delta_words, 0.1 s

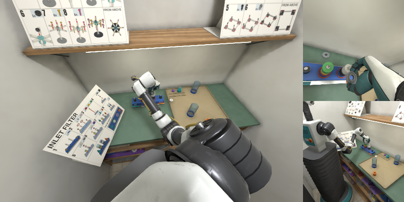R 1 546 547, 0 100 0, 33 0 95, 34, tips 15 21 124, 24 69 125, 7 70 125, -10 41 61, -21 40 55. Base. Head -38 50. Camera 720, 0 77 64, 100 0 0

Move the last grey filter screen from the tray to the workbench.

R left 5 down 40 near 31 ccw 10 close 15t501504500i499498500m500497499r500500500l501499501 B500500500
